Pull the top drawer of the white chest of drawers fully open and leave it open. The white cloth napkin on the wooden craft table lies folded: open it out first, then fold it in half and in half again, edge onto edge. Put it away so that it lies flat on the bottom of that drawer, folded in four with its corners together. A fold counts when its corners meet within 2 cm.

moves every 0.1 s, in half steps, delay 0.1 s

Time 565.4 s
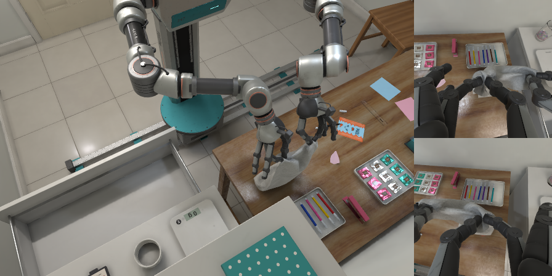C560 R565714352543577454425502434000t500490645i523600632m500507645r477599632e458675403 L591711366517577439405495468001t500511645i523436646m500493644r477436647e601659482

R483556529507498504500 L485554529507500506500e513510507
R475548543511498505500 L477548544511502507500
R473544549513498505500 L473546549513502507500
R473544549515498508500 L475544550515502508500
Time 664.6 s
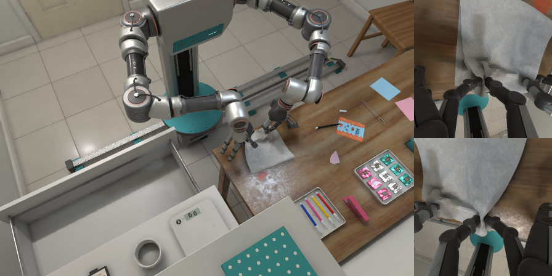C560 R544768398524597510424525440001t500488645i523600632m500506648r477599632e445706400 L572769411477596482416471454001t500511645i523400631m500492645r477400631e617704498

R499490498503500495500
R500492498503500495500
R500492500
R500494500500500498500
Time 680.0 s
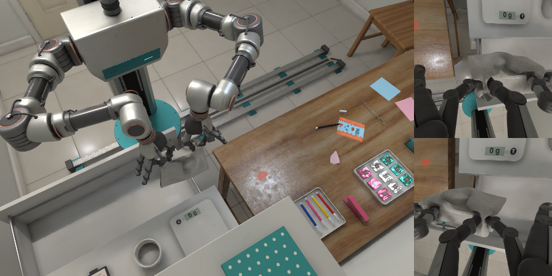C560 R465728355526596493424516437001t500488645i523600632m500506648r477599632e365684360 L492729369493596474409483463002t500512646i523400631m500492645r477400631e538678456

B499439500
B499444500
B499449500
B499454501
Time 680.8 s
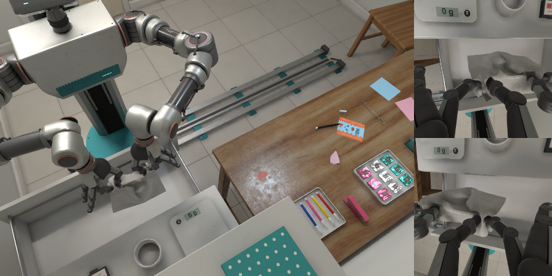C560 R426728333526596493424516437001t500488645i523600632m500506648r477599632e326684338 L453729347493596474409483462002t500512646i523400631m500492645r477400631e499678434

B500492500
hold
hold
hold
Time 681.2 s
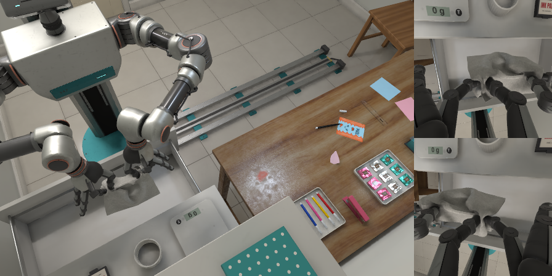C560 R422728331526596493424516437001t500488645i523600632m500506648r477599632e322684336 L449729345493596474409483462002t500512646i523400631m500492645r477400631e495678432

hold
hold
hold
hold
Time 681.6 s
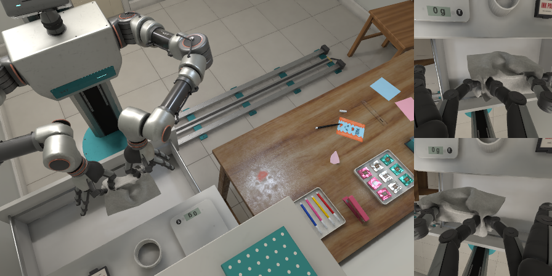C560 R423728332526596493424516437001t500488645i523600632m500506648r477599632e322684336 L449729345493596474409483462002t500512646i523400631m500492645r477400631e495678432

hold
hold
hold
R498516493498500500500 L498516493498500500500
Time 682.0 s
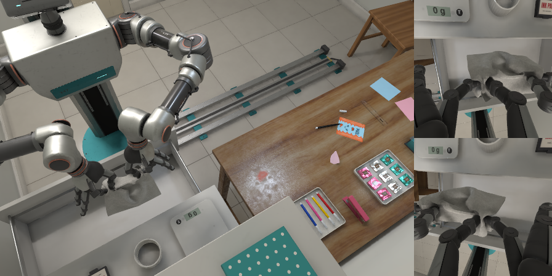C560 R423728332526596493424516437001t500488645i523600632m500506648r477599632e322684336 L449729345493596474409483462002t500512646i523400631m500492645r477400631e495678432

R495532486496500499500 L497532487497500497500
R494540482497500497500 L494540482497500497500
R494540482497500497500 L495540480497500497500
R494540482497502497500 L496538483494500499500
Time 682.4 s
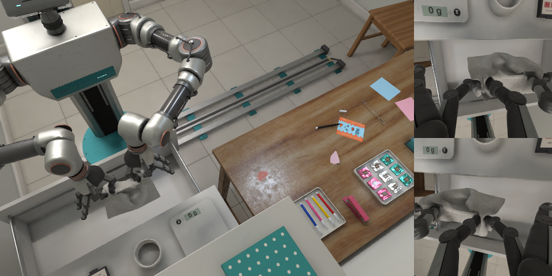C560 R422734329527596491424516437001t500488645i523600632m500506648r477599632e321687335 L449735343494596473409484463002t500512646i523400631m500492645r477400631e494680430

R496540484495502497500 L496540484494500499500
R496540484494500499500 L494540484495500497500
R494540482494500499500 L494540482
R494540484 L496540484496500499500
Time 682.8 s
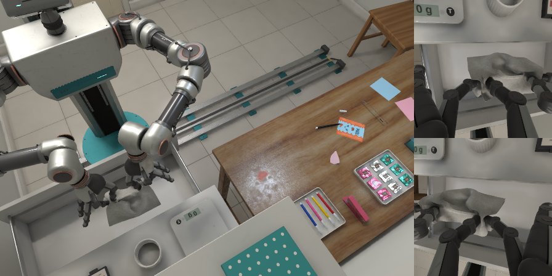C560 R421743325529595488424515437001t500488645i523600632m500506648r477599632e318693334 L448743339496595469408484463002t500512646i523400631m500492645r477400631e493685428

R495540486497500497500e488514499 L495540486494500499500
R495542488497500497500e488514499 L495540488495500497500
R496542491497500497500e494524499 L496542491
R496542493496500499500 L496542493498500500500
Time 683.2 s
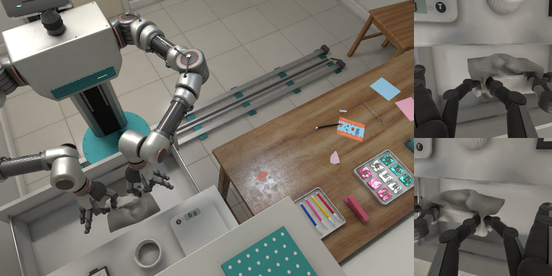C560 R420752322530594485424514436001t500488645i523600632m500506648r477599632e316697334 L447752336497594466408484464002t500512646i523400631m500492645r477400631e492689425

R496544493496502499500 L498544493496500499500
R495544495 L497542495
R495544497499500498500 L495542497499500498500
R495542495 L495544497499500498500
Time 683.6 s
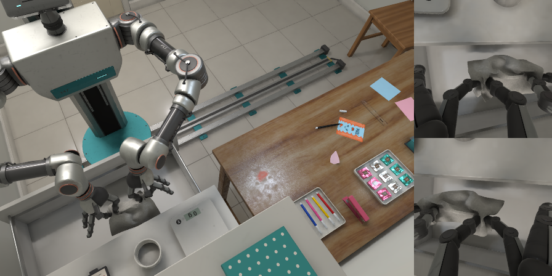C560 R419761320531594483424513437001t500488645i523600632m500506648r477599632e315703334 L446762334498593464408485464002t500512646i523400631m500492645r477400631e491694424

R495542497498500500500 L494544499
R493542502498500500500e496520501 L493542504498500500500
R491542510e496518501 L492540508
R490538514e489516501 L490538514500500500500
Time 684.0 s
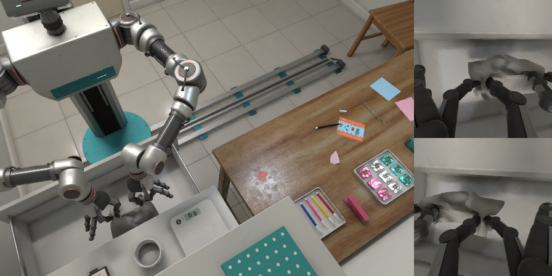C560 R418771320531593482424513436001t500488645i523600632m500506648r477599632e314708334 L444771334499593464408485464002t500512646i523400631m500492645r477400631e490698422

R487538517502500500500 L489538520501500502500
R486536523504500501500 L486534521503500503500
R486532525504500501500 L487532526505500503500
R486530525505500503500 L485530527505500503500e500508500
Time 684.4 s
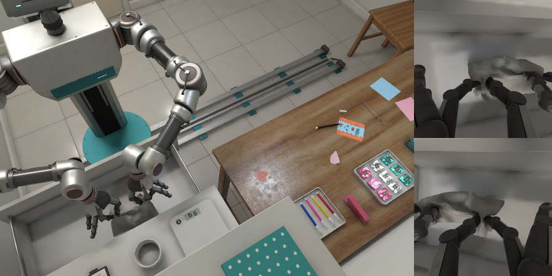C560 R415779324531593483424514437001t500488645i523600632m500506648r477599632e312712334 L442780338498593464408485464002t500512646i523400631m500492645r477400631e490702423

R487530526505500503500 L486530525505500503500
R487532528507500504500 L486530525507500504500
R485532527509498504500 L485530527509502504500
R485528527509498504500 L485530527509502504500
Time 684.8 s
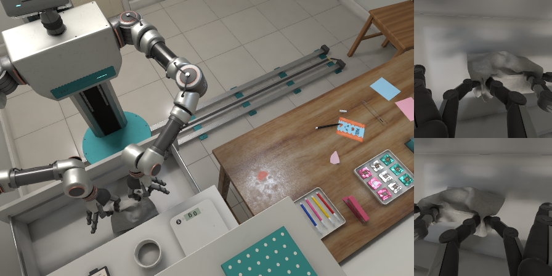C560 R412785329529595486424514437001t500488645i523600632m500506648r477599632e311716335 L439785343496595468408484464002t500512646i523400631m500492645r477400631e491705423

R485530527509500504500 L485530527509500504500
R485530527509500504500 L485528527509500506500
R485528527511500507500e502504500 L485528529509500506500
R485528529511500507500e502504500 L486528530511500507500
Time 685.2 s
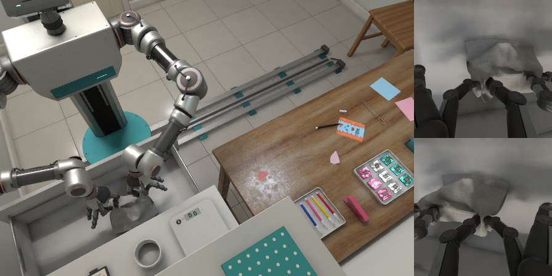C560 R408793336526596494423516438001t500488645i523600632m500506648r477599632e310719335 L435793350492597475409483463002t500512646i523400631m500492645r477400631e491709423

R485526529511500505500e498508501 L485528529511500507500
R483528529511500505500 L485528529511500505500
R483526529511498507500 L485526527511500505500
R486524525511498507500 L486522525511500507500
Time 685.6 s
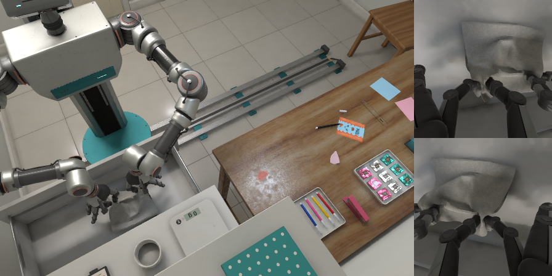C560 R405799342522598502423518439001t500488645i523600632m500506648r477599632e309720335 L432799356488598483410482461002t500512646i523400631m500492645r477400631e491713424

R490520522509500504500 L488520522509500506500
R495510513 L495512513
R497502503502500500500 L497504503502500500500
hold
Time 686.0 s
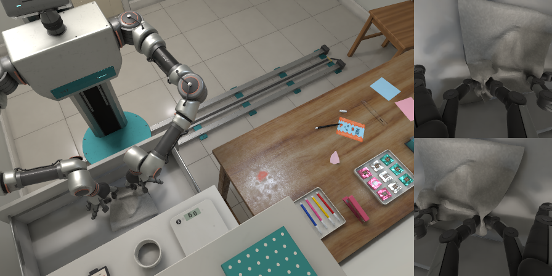C560 R402803347518598508422519440001t500488645i523600632m500506648r477599632e309722336 L429803361484598488410480460002t500512646i523400631m500492645r477400631e491717425

L500500500
hold
hold
L502498500
hold
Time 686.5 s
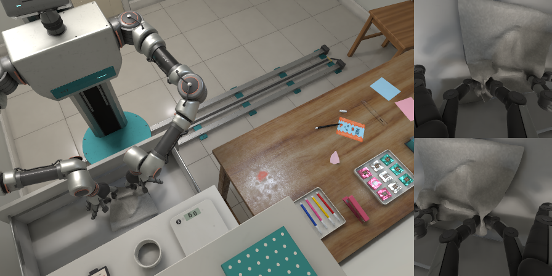C560 R402803347518598508422519440001t500488645i523600632m500506648r477599632e309722336 L429803361484598489410481460002t500512646i523400631m500492645r477400631e491717425

hold
hold
R500504502497500503500 L500502502500500502500
R499510504496500509500 L499504504499500504500
R499510504495500511500 L501506504497500503500
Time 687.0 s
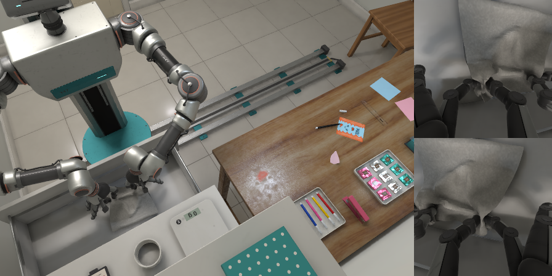C560 R402803347517598507422518440001t500488645i523600632m500506648r477599632e310722336 L429803361483598489410480460002t500512646i523400631m500492645r477400631e492717425

R499510504494500509500 L501506502497500505500
R497512505494500509500 L500506502497502505500
R497512505495500511500 L500504502497502503500
R500514502495502511500 L500504502497500503500
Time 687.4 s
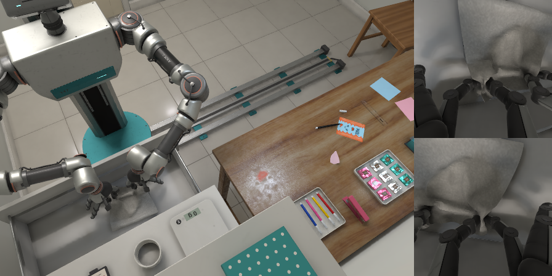C560 R401806348510599503421510439001t500488645i523600632m500506648r477599632e314723336 L429804362480597486411476461002t500512646i523400631m500492645r477400631e493719427

R501518502494502509500 L500506502499500506500
R501522502494500509500 L499508504499500506500
R500522502496500509500 L499508504497500503500
R500514502
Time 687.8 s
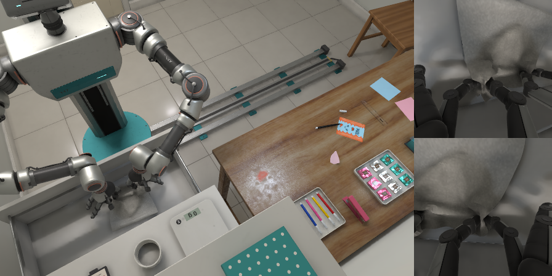C560 R401809348502600499420501440001t500488645i523600632m500506648r477599632e319725336 L429806362477596485412473462002t500512646i523400631m500492645r477400631e495720429

Re506496499
R500504500
hold
hold
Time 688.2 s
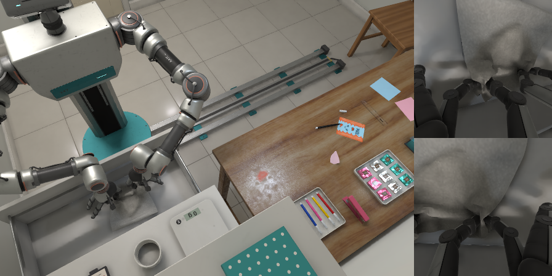C560 R401811348500600498420499440000t500488645i523600632m500506648r477599632e321724336 L429806363476596484412472462002t500512646i523400631m500492645r477400631e495721429

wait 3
R500506500
hold
hold
Rt500501500m500509499
hold
Rm500511500
Rm500514501
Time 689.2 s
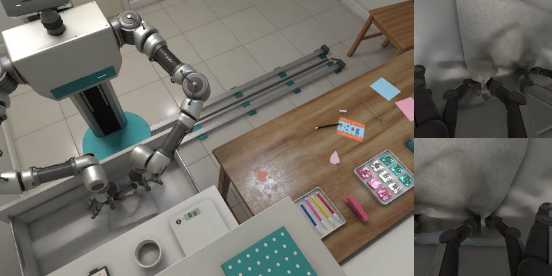C560 R401811348500600498420499440004t500489645i523600632m500510647r477599632e321725336 L429806363476596484412472462002t500512646i523400631m500492645r477400631e495721429

Rm500515501
Rm500515501
Rm500516500
Rm500516500
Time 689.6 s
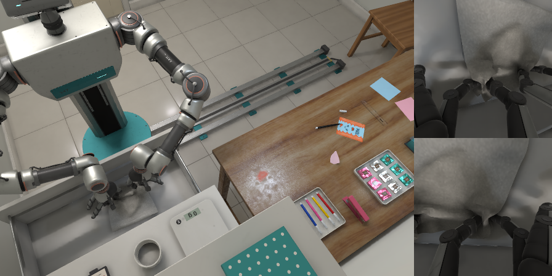C560 R401811348500600498420499440018t500489645i523600632m500525648r477599632e321725336 L429806363476596484412472462002t500512646i523400631m500492645r477400631e495721429

Rm500517499
Rm500517498
Rm500516497
Rm500508499
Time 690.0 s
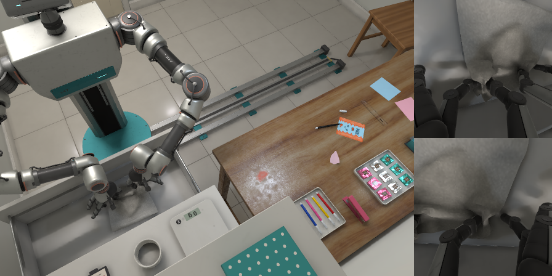C560 R401811348500600498420499440037t500489645i523600632m500544648r477599632e321725336 L429806363476596484412472462002t500512646i523400631m500492645r477400631e495721429

Rm500510500
Rm500506501
Rm500514498
Rm500514497
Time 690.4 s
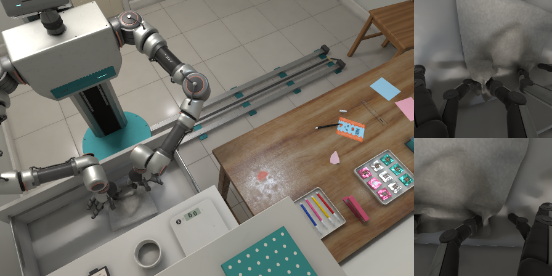C560 R401811348500600498420499440049t500489645i523600632m500556647r477599632e321725336 L429806363476596484412472462002t500512646i523400631m500492645r477400631e495721429

Rm500514497
Rm500510498
Rm500507499
Rm500507499
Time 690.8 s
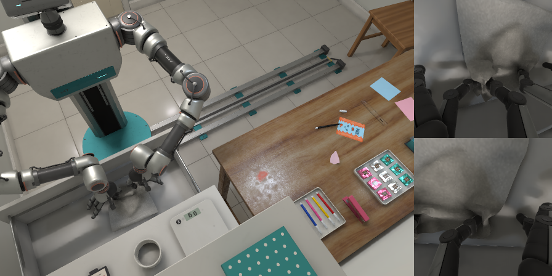C560 R401811348500600498420499440064t500489645i523600632m500571644r477599632e321725336 L429806363476596484412472462002t500512646i523400631m500492645r477400631e495721429

Rm500506499
Rm500506499
Rm500507498
Rm500507498
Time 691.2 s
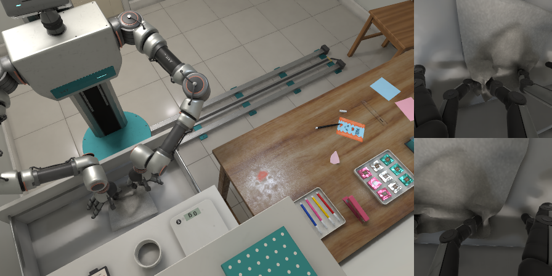C560 R401811348500600498420499440072t500489645i523600632m500579643r477599632e321725336 L429806363476596484412472462002t500512646i523400631m500492645r477400631e495721429

Rm500507497
Rm500506497
R496502501
R493500502
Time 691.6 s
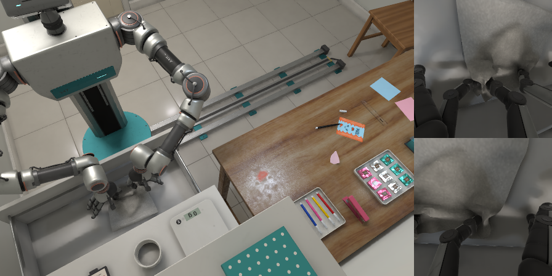C560 R401811348500600498420499440080t500489645i523600632m500587640r477599632e321725336 L429806363476596484412472462002t500512646i523400631m500492645r477400631e495721429

R489500501
R486502499
R484502496
R483502496
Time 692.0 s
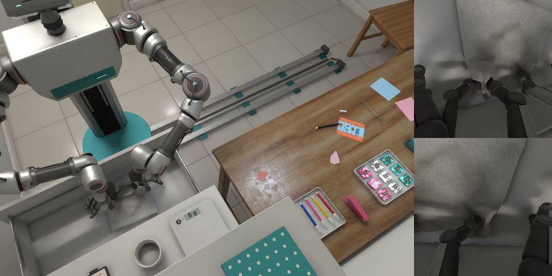C560 R399811349500600498420499440083t500489645i523600632m500589639r477599632e319724336 L429806363476596484412472462003t500512646i523400631m500492645r477400631e495721429

R483502496
R483502496
R483504496
R485504494
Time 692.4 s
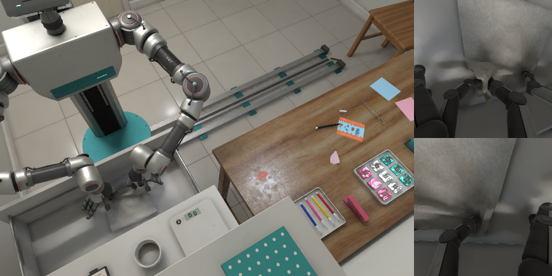C560 R396811348501600498420499440084t500487646i523600632m500589639r477599632e316724336 L429806362476596484412472462003t500513646i523400631m500493645r477400631e495721429

R485502492
R483504492
R483504492
R483504492
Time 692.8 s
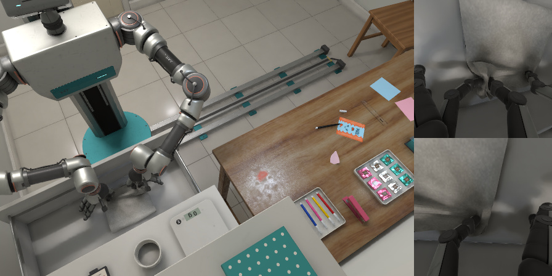C560 R393811346501600498420499440086t500486646i523600632m500589639r477599632e313724336 L429806362476596484412472462002t500514646i523400631m500494644r477400631e495721429

hold
hold
hold
hold
hold
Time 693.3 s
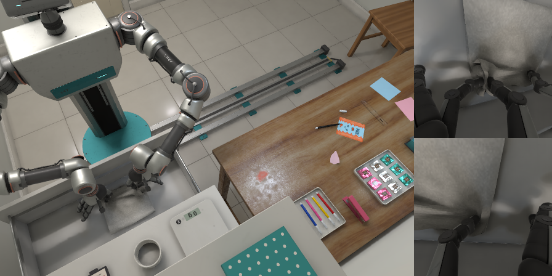C560 R392811345501600498420500440086t500485646i523600632m500589639r477599632e311724336 L429806362476596484412472462001t500514646i523400631m500496644r477400631e495721429

R498506500 L502502500504500493500
R502510500 L500504500508500485500
L498504500510498484500
L498504500510498484500
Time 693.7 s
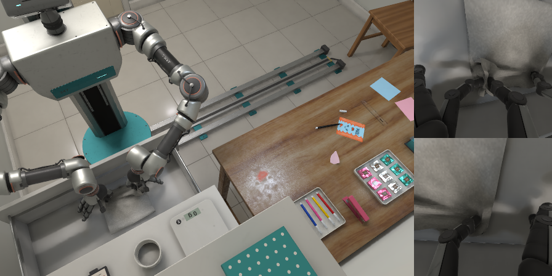C560 R392811346501600498420500440085t500487645i523600632m500589639r477599632e311724336 L429807363482598488410479461001t500514646i523400631m500496644r477400631e493720427

L500504500508500483500
L500506500508500483500
L500508498508500485500
L500510498507500489500
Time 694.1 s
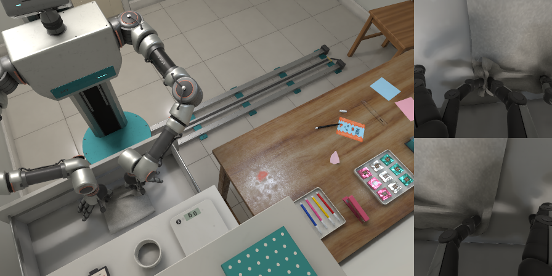C560 R392811346501600498420500440085t500487645i523600632m500589639r477599632e312724336 L428808363494600494409492459001t500514646i523400631m500496644r477400631e487717421

L500512500504500491500
L500512502504500493500
L500512500504500493500
L502512500504500493500
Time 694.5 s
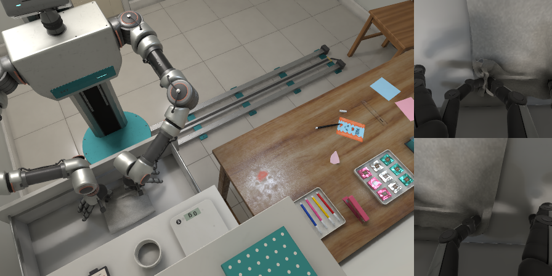C560 R392811346501600498420500440084t500487645i523600632m500589639r477599632e312724336 L428810363500600497409499459001t500514646i523400631m500496644r477400631e482717418

L502508500503500495500
hold
L502506500
hold
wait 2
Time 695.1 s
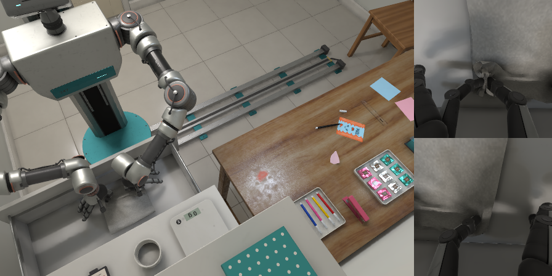C560 R392811346501600498420500440085t500487645i523600632m500589639r477599632e312724336 L428811363503600499409502459000t500514646i523400631m500496644r477400631e480717416

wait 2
Lt500496499m500495503
Lm500486503
Lm500483504
Lm500484503
Lm500483502
Lm500484501
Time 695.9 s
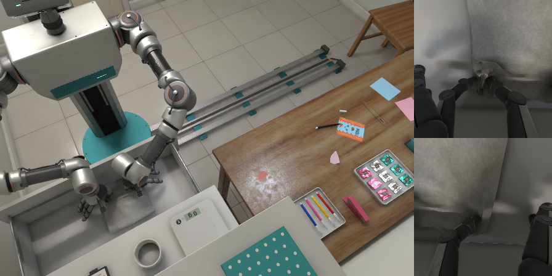C560 R392811346501600498420500440085t500487645i523600632m500589639r477599632e312724336 L428811363503600499409502459015t500513646i523400631m500481648r477400631e480717416

Lm500484500
Lm500484499
Lm500485498
Lm500488498
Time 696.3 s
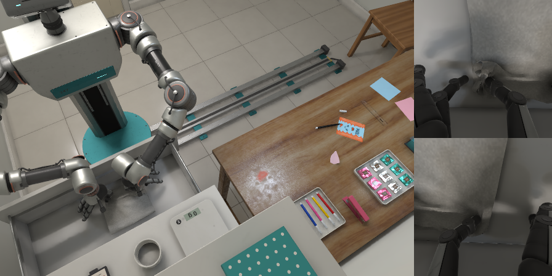C560 R392811346501600498420500440085t500487645i523600632m500589639r477599632e312724336 L428811363503600499409502459033t500513646i523400631m500463648r477400631e480717416

hold
hold
L502506500500500502500
L502506500499500504500
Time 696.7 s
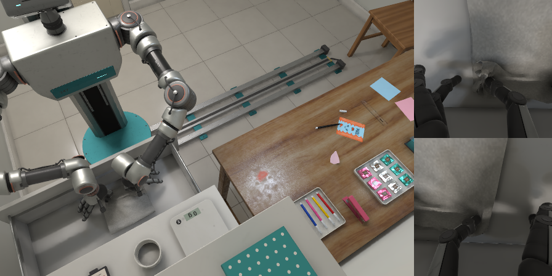C560 R392811346501600498420500440085t500487645i523600632m500589639r477599632e312724336 L428811363503600499409502459044t500513646i523400631m500451647r477400631e480717416

hold
hold
Lt500495498m500519500
Lm500514502
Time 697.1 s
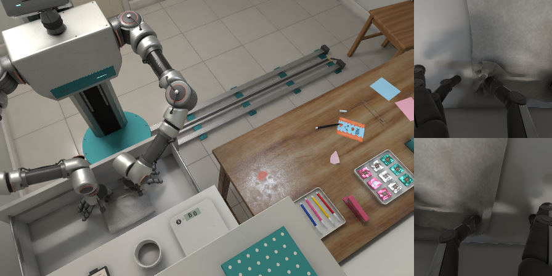C560 R392811346501600498420500440084t500487645i523600632m500589639r477599632e312724336 L428811363501600498409500459044t500513646i523400631m500451646r477400631e481718417

Lm500519500
Lm500517499
Lm500518498
Lm500517498
